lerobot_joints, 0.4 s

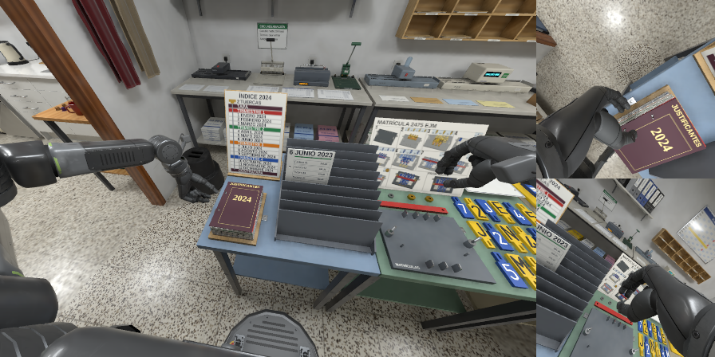R joints 128 89 -102 139 -115 71 -126, 388 -322 342, 34 -1 -94, 94 -2 34, 14, tips 15 32 124, 23 61 125, 6 62 126, -10 40 66, -22 39 59. L joints 102 59 -121 97 104 -62 123, 455 277 101, 4 -75 -66, 3 -66 75, 43, tips 15 -19 124, 24 -76 125, 6 -77 125, -10 -41 64, -21 -40 57. Torso joints 378. Base. Head 8 45. Camera 72 11 602, 70 10 -71, 14 -99 0
{"right_j1.pos": 128.1, "right_j2.pos": 89.5, "right_j3.pos": -102.4, "right_j4.pos": 138.9, "right_j5.pos": -115.4, "right_j6.pos": 71.0, "right_j7.pos": -125.5, "right_grip.pos": 15, "right_thumb_x.pos": 15.2, "right_thumb_y.pos": 32.0, "right_thumb_z.pos": 123.9, "right_index_x.pos": 23.4, "right_index_y.pos": 61.2, "right_index_z.pos": 125.1, "right_middle_x.pos": 6.0, "right_middle_y.pos": 61.6, "right_middle_z.pos": 125.7, "right_ring_x.pos": -9.8, "right_ring_y.pos": 40.2, "right_ring_z.pos": 66.1, "right_little_x.pos": -21.6, "right_little_y.pos": 39.3, "right_little_z.pos": 59.1, "left_j1.pos": 102.1, "left_j2.pos": 59.5, "left_j3.pos": -120.9, "left_j4.pos": 96.5, "left_j5.pos": 103.9, "left_j6.pos": -61.9, "left_j7.pos": 123.5, "left_grip.pos": 45, "left_thumb_x.pos": 14.8, "left_thumb_y.pos": -18.7, "left_thumb_z.pos": 124.1, "left_index_x.pos": 23.6, "left_index_y.pos": -76.4, "left_index_z.pos": 125.4, "left_middle_x.pos": 6.4, "left_middle_y.pos": -77.4, "left_middle_z.pos": 124.9, "left_ring_x.pos": -9.6, "left_ring_y.pos": -41.2, "left_ring_z.pos": 63.7, "left_little_x.pos": -21.4, "left_little_y.pos": -39.8, "left_little_z.pos": 56.8, "t1.pos": 377.7, "forward.pos": 0.0, "left.pos": 0.0, "turn_left.pos": 0.0, "pan.pos": 8.1, "tilt.pos": 45.0}

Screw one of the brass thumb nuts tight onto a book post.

{"right_j1.pos": 128.4, "right_j2.pos": 89.3, "right_j3.pos": -102.2, "right_j4.pos": 138.7, "right_j5.pos": -114.9, "right_j6.pos": 71.3, "right_j7.pos": -125.7, "right_grip.pos": 15, "right_thumb_x.pos": 15.2, "right_thumb_y.pos": 31.8, "right_thumb_z.pos": 123.9, "right_index_x.pos": 23.3, "right_index_y.pos": 61.1, "right_index_z.pos": 125.1, "right_middle_x.pos": 5.9, "right_middle_y.pos": 62.0, "right_middle_z.pos": 125.1, "right_ring_x.pos": -9.8, "right_ring_y.pos": 40.2, "right_ring_z.pos": 66.2, "right_little_x.pos": -21.4, "right_little_y.pos": 39.3, "right_little_z.pos": 59.1, "left_j1.pos": 111.2, "left_j2.pos": 59.9, "left_j3.pos": -120.4, "left_j4.pos": 101.2, "left_j5.pos": 98.9, "left_j6.pos": -69.9, "left_j7.pos": 116.8, "left_grip.pos": 43, "left_thumb_x.pos": 14.7, "left_thumb_y.pos": -18.7, "left_thumb_z.pos": 124.2, "left_index_x.pos": 23.4, "left_index_y.pos": -74.7, "left_index_z.pos": 125.8, "left_middle_x.pos": 5.8, "left_middle_y.pos": -75.0, "left_middle_z.pos": 125.3, "left_ring_x.pos": -9.6, "left_ring_y.pos": -40.2, "left_ring_z.pos": 65.2, "left_little_x.pos": -21.5, "left_little_y.pos": -39.6, "left_little_z.pos": 58.2, "t1.pos": 375.1, "forward.pos": -0.1, "left.pos": 0.2, "turn_left.pos": 0.0, "pan.pos": 8.0, "tilt.pos": 45.0}
